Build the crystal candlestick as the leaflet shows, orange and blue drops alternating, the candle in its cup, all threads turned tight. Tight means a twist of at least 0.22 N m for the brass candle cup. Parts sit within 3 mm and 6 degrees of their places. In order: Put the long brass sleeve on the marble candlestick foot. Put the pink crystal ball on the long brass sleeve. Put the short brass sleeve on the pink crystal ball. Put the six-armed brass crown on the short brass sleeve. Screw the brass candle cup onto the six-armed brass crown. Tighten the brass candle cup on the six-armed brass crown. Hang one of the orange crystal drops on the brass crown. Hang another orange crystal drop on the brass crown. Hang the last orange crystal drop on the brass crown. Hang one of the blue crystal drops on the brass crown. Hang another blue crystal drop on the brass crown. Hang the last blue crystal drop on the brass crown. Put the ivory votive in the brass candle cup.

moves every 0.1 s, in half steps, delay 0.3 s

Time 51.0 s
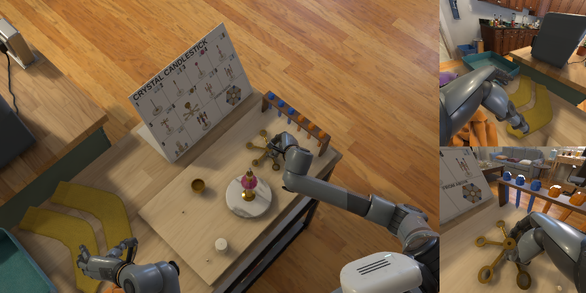C562 R528850433450586513542512590013t516525623i525564625m506544573r487540565e618814355 L407804334483572567597500524096t517513622i529394623m506393625r482393621e472817238

R500496500m500500497r500500497
R500482500
R500466500m500500497r500500497
R501450498500496500500e510488514
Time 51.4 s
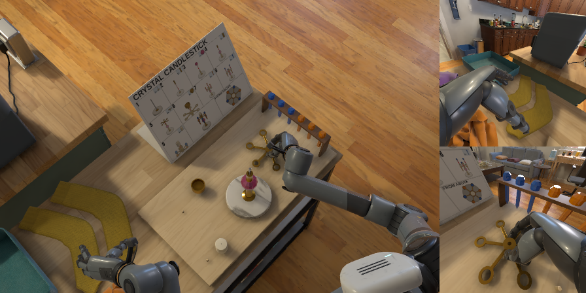C562 R528850433450586513542512590012t516525623i525564625m506544569r487540561e618814355 L407804334483572567597500524096t517513622i529394623m506393625r482393621e472817238

R500440494500490500500m500500497r500501498e513484518
R496430488500480500500e517480517
R491426479500472500500e521476518
R489420477500466500500t504513497m500501498r500501499
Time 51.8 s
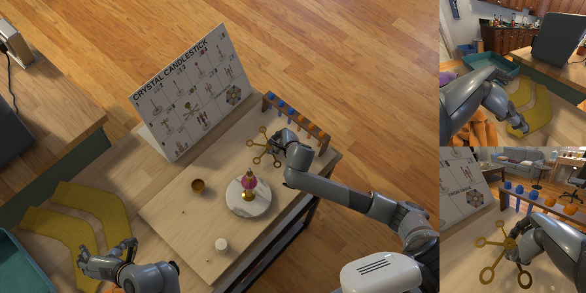C562 R528840433449586511539512591012t515526623i525564625m506544566r487541558e619812358 L407804334483572567597500524096t517513622i529394623m506393625r482393621e472817238

R488420474500462500500
R488420476500462500500
R489420477500462500500
R489418477500462500500
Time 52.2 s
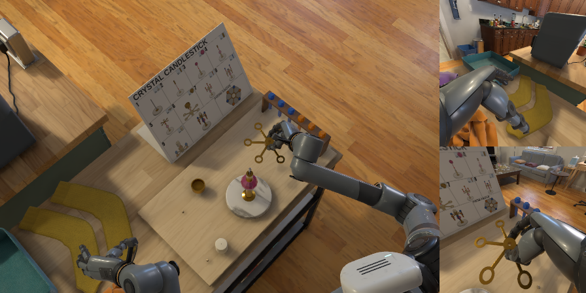C562 R526826428448586501520511597012t516526623i525564625m506545564r487542557e622808361 L407804334483572567597500524096t517513622i529394623m506393625r482393621e472817238

R488420474500464500500
R488420474500464500500e501462530
R486422474498462499500
R484430468498462499500
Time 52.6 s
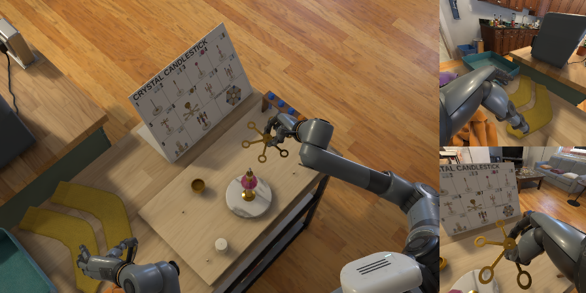C562 R523807422450586485489511599012t516526623i525564625m506545563r487542557e625800367 L407804334483572567597500524096t517513622i529394623m506393625r482393621e472817237

R480442463500464500500
R476460450500464500500
R472474443500464500500
R473486441499468502500
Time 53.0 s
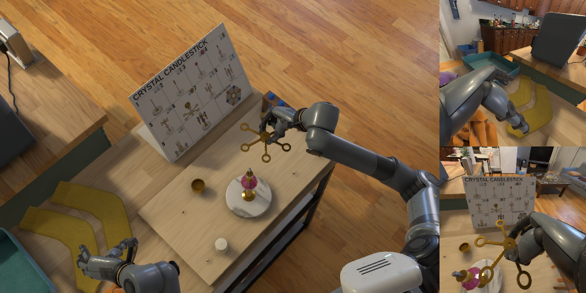C562 R520794416456586473466511593012t516526623i525564625m506545563r487542557e624795372 L407804334483572567597500524096t517513622i529394623m506393625r482393621e472817238

R476494449497474501500
R482496461498480499500
R488498474500486500500
R494500487
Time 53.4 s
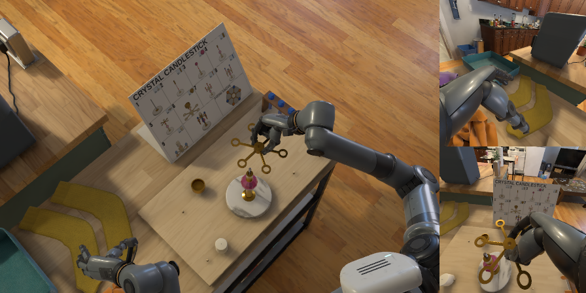C562 R515790404463586464444511582012t516526623i525564625m506545563r487542557e620792374 L407804334483572567597500525096t517513622i529394623m506393625r482393621e472817238

hold
hold
hold
hold
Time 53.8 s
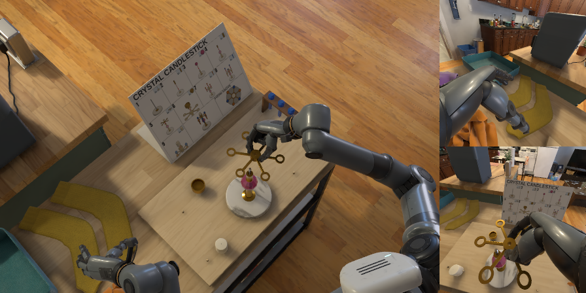C562 R512790399467586460437511577012t516526623i525564625m506545563r487542557e619793375 L407804334483572567597500524096t517513622i529394623m506393625r482393621e472817238

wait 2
R497500490
R491502479499502497500
R485506471
R483506470499502497500
R488504474499502497500
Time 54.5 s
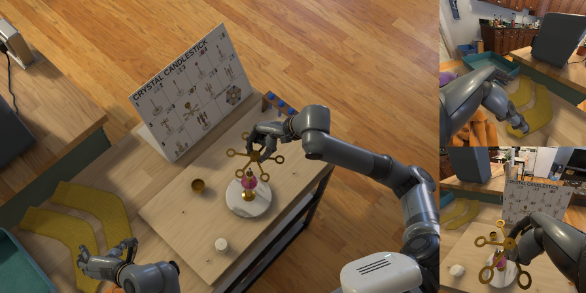C562 R512790398467586460438512577012t516526623i525564625m506545563r487542557e618793374 L407804334483572567597500524096t517513622i529394623m506393625r482393621e472817238

R492502482499502497500
R497500490
hold
R500498500
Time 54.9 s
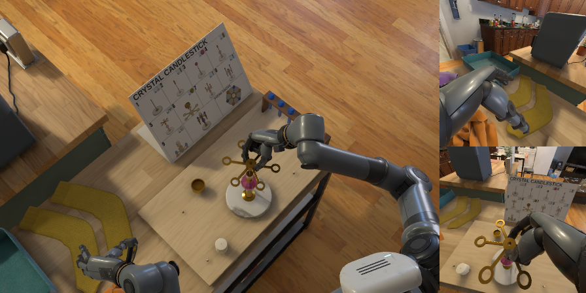C562 R509791392468586460439514578012t516526623i525564625m506545563r487542557e616794375 L407804334483572567597500525096t517513622i529394623m506393625r482393621e472817238

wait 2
R500502500
R500506500
R500510500
R500510500
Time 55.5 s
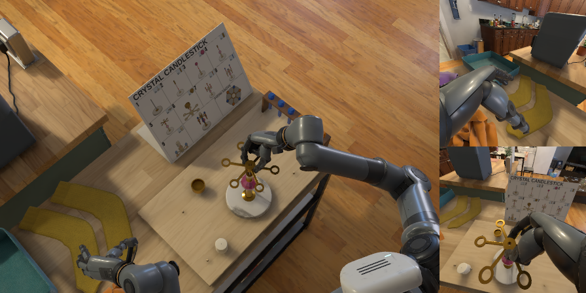C562 R508792392468586460440514578012t516526623i525564625m506545563r487542557e616794375 L407804334483572567597500524096t517513622i529394623m506393625r482393621e472817238

R503510499
R503508499
R500504500
R500500500
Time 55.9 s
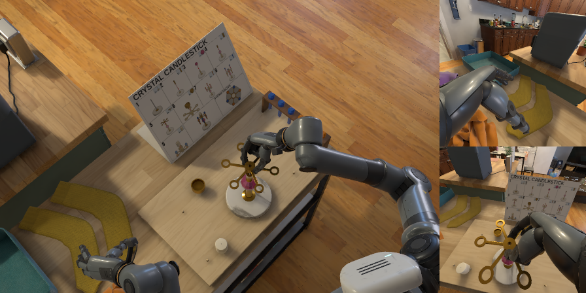C562 R508794392468586460440514578012t516526623i525564625m506545563r487542557e616795374 L407804334483572567597500524096t517513622i529394623m506393625r482393621e472817238

hold
Rt505514497r500501499
R500500500
R500508500
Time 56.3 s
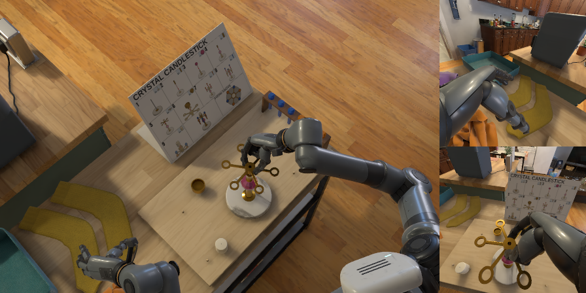C562 R508795392468586460440514578012t516526623i525564625m506545563r487542557e616795374 L407804334483572567597500524096t517513622i529394623m506393625r482393621e472817238

R501516498
R501520498
R500520500t502510498i499490497
R500520500t501503499i500496499
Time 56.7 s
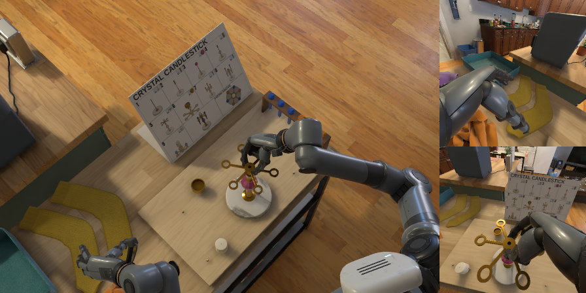C562 R508796392468586460440514578013t518526624i525564625m506545563r486543556e617796373 L407804334483572567597500524096t517513622i529394623m506393625r482393621e472817238

R500514500t500499500i500501500
Rt500499500i500501500
Rt500499500i500502500
Rt500498500i500502500
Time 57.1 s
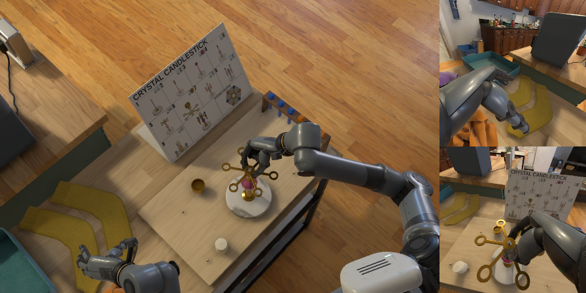C562 R508800392468586460440514578013t518525624i525565625m506545563r486543556e618797372 L407804334483572567597500524096t517513622i529394623m506393625r482393621e472817238

Rt500495500i500507500m500499502r500499502
Rm500499505r500499505
Rt500498500m500500506r500499505
Ri500501500m500500506r500499505
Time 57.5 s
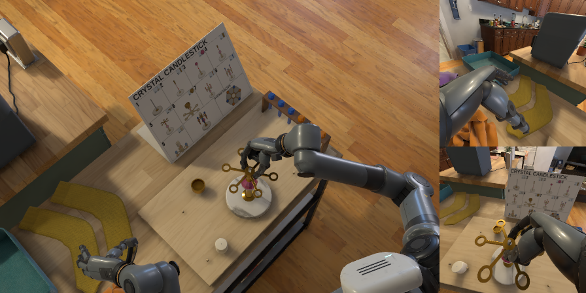C562 R508801392468586460440514578017t517523624i525567625m506545563r486543556e618797372 L407804334483572567597500524096t517513622i529394623m506393625r482393621e472817238

Rm500500506r500499505 Lr500502500
Rm500499505r500499505 Lr502520501
Lr504551488
Lr505562459
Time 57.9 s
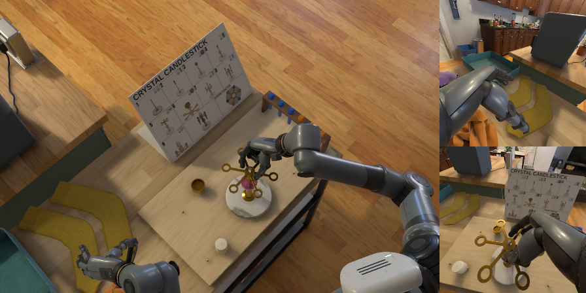C562 R508801392468586460440514578023t517519624i526573625m506544569r487542562e618797372 L407804334483572567597500524096t517513622i529394623m506393625r482393621e472817238

Lr503543450
hold
hold
Lr500500494
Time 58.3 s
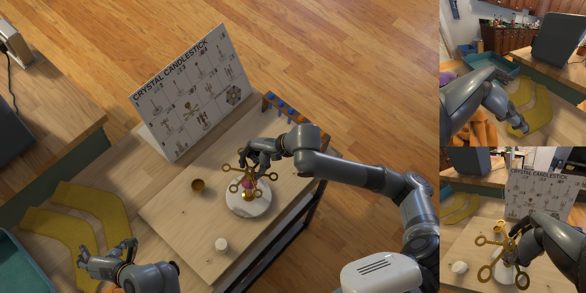C562 R508801392468586460440514578022t517519624i526573625m506543574r487541566e618797372 L407804334483572567597500524096t517513622i529394623m506393625r486445607e472817238

R500498500t499498500i500502500 L502500501t500497501i500502501m500503500r500499495
R502486501t499496500i500505500 L508504507497506501500t500492502i499508501m500508500
R503470503 L515508516494514504500t500488502i499511501m500512500
R512452513t500497500 L524514528491522507500t500490501i499511500m500512500
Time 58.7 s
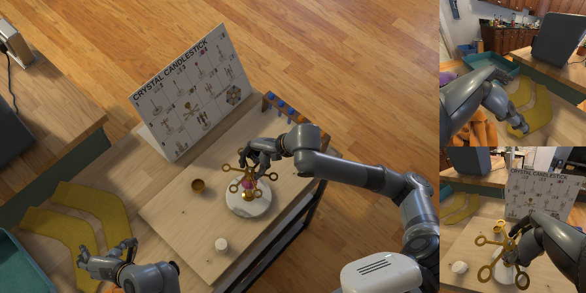C562 R508801392468586460440514578022t517519624i526573625m506543574r487541566e618797372 L407804334483572567597500524096t517513622i529394623m506393625r487461570e472817238

R524444526499504502500 L533518538488528508500t500489500i499511500m500512500
R545458534501514503500 L539520544488534510500t500491499i500505500m500510500
R561480538502524505500 L538520546487534512500t500496500i500505500m500505500
R570498537504532506500 L539520544487534512500t500496500i500504500m500503500e476482495
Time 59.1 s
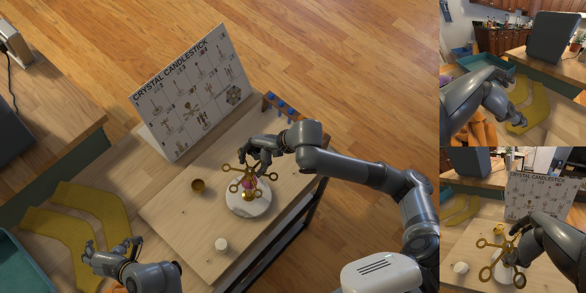C562 R509795393468586460440514578028t517516624i526577625m506543574r487541566e617795373 L410805337487574566599504515080t517502624i528406625m506405625r487460567e471817237

R572508535504536506500 L541520545486536510500t500494500i500504500m500503500r500500499
R571514533504536506500 L539520544486536510500t500499500i500502500m500501500r500499500
R569514532504536506500 L538520546488534510500t500496500i500503500m500503500r500499500
R568514534504536506500 L538522546488534510500t500501500i500499500m500499500r500500501
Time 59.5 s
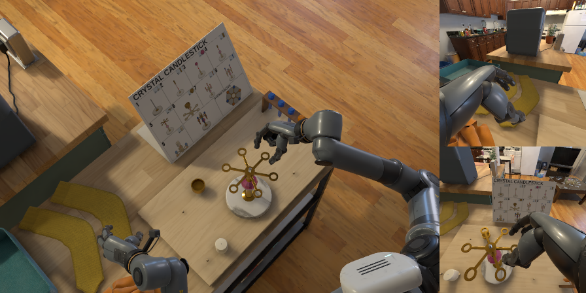C562 R521790401459585467453511587029t517515624i526578625m506543574r487541566e626795371 L419810347496580560599512490064t517494624i527413625m506414625r487460567e467814236

R568514534504536506500 L538520546488536510500i500499500m500499500
R569514532504536506500 L539520544488534510500i500499500
R569516532504536506500 L539520544486534510500
R569514532504536506500e536510456 L538520546486534510500
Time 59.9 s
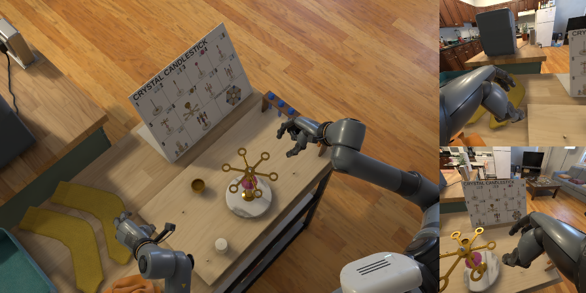C562 R536792408448584483478506597029t517515624i526578625m506543574r487541566e638798362 L428815356505586551591517463057t517490624i527416625m506416625r487459567e462811239

R568516534504536506500 L538522546488534510500
R568514534504536506500 L538522546488534510500
R567514531504536506500 L540520547486534510500
R567514531504536506500 L538520546486534510500
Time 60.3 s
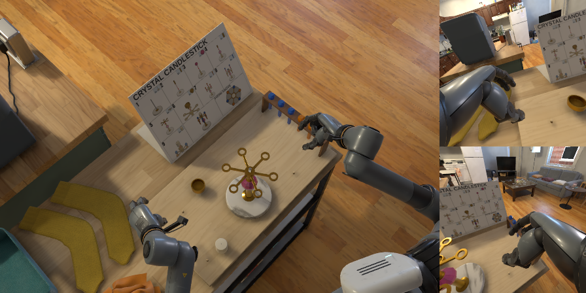C562 R551795416442582500504503600029t517515624i526578625m506543574r487541566e647802351 L437819366509591540577519439060t517491624i527415625m506415625r487460567e456807245

R567516533504536506500 L538520546487536512500
R567514533504536506500 L540520547487536512500
R567516533504536506500e505510474 L540520547488534510500
R567514533504536506500e504510478 L540520547488534510500
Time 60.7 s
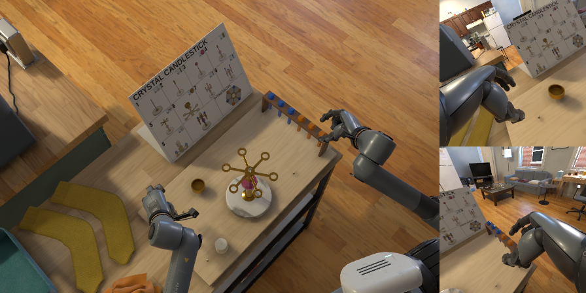C562 R567799424441578521533500594029t517515624i526578625m506543574r487541566e651806340 L446825377511596526554516417060t517491624i527415625m506415625r487460567e451803257

R565514533504536506500e497512480 L540520547488534510500
R557512530504532506500e493512485 L540520547488534510500
R547512524502526505500e495510490 L538522546488532510500
R534508517501520503500 L536520541488530508500
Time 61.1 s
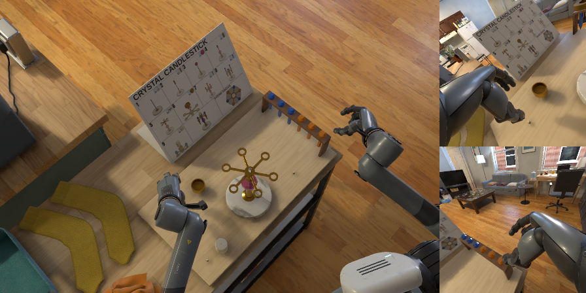C562 R582802432445575538557500582029t517515624i526578625m506543574r487541566e651809335 L456829387507599514529511405060t517491624i527415625m506415625r487460567e449799269

R522504510502514501500 L532514535491526507500
R511502506 L523510525493518506500
L513506516494512504500
L506502507
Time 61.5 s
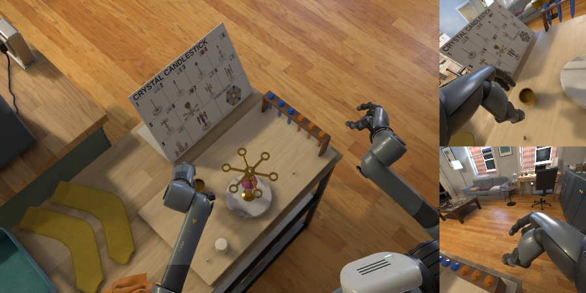C562 R591804437450572548570500572029t517515624i526578625m506543574r487541566e650810334 L463834395503600504508504400060t517491624i527415625m506415625r487460567e450797279

R499498497
hold
hold
R500500500
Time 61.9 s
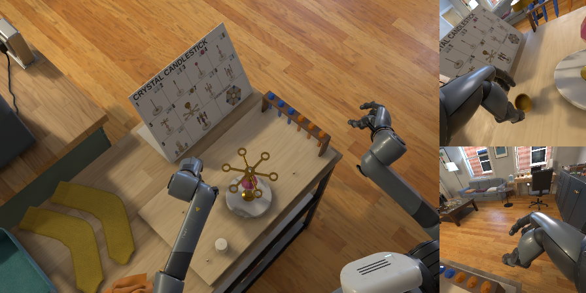C562 R592804437452572550572500570029t517515624i526578625m506543574r487541566e650810334 L466835399500600499497499400060t517491624i527415625m506415625r487460567e451795286

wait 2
L501514498
L503526499
L503534499
L502534501t500497500i500503500m500503500
